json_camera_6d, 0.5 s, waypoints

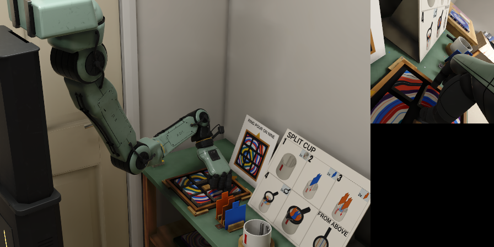R 119 237 2064, -1 90 45, 51 39 -76, 31, tips 19 21 149, 19 89 150, 8 54 75, -13 51 67. Camera 1962, 1 -90 -44
{"arm": {"position": [0.119, 0.237, 2.064], "rotation": [0.857, -0.219, 0.466, 0.515, 0.388, -0.765], "gripper": 0.031, "thumb": [0.019, 0.021, 0.149], "index": [0.019, 0.089, 0.150], "middle": [0.008, 0.054, 0.075], "ring": [-0.013, 0.051, 0.067]}}

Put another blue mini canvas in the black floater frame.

{"arm": {"position": [0.119, 0.232, 2.061], "rotation": [0.853, -0.223, 0.472, 0.522, 0.386, -0.761], "gripper": 0.041, "thumb": [0.020, 0.017, 0.148], "index": [0.019, 0.100, 0.150], "middle": [0.008, 0.052, 0.085], "ring": [-0.013, 0.048, 0.076]}}
